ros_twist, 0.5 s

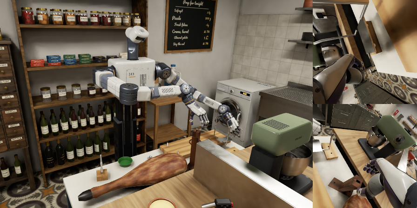R 518 211 288, 0 0 -100, 85 52 0, 60, tips 15 9 124, 21 84 126, 4 84 125, -12 85 122, -28 87 109. L 502 633 104, 53 59 -61, -62 76 20, 0, tips 17 -65 105, 21 -45 63, 6 -42 64, -10 -38 59, -22 -38 54. Base. Camera 1429 -593 841, -82 46 -34, 49 87 3

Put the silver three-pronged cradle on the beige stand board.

right_twist: {linear: {x: 0.000, y: 0.000, z: 0.000}, angular: {x: 0.00, y: 0.00, z: 0.00}}
right_gripper: {position: 0.060}
right_thumb: {thumb_x: 0.000, thumb_y: 0.000, thumb_z: 0.000}
right_index: {index_x: 0.000, index_y: 0.000, index_z: 0.000}
right_middle: {middle_x: 0.000, middle_y: 0.000, middle_z: 0.000}
right_ring: {ring_x: 0.000, ring_y: 0.000, ring_z: 0.000}
right_little: {little_x: 0.000, little_y: 0.000, little_z: 0.000}
left_twist: {linear: {x: -0.161, y: 0.020, z: -0.007}, angular: {x: 0.02, y: 0.00, z: 0.10}}
left_gripper: {position: 0.000}
left_thumb: {thumb_x: 0.000, thumb_y: 0.000, thumb_z: 0.000}
left_index: {index_x: 0.000, index_y: 0.000, index_z: 0.000}
left_middle: {middle_x: 0.000, middle_y: 0.000, middle_z: 0.000}
left_ring: {ring_x: 0.000, ring_y: 0.000, ring_z: 0.000}
left_little: {little_x: 0.000, little_y: 0.000, little_z: 0.000}
cmd_vel: {linear: {x: 0.000, y: 0.000}, angular: {z: 0.000}}
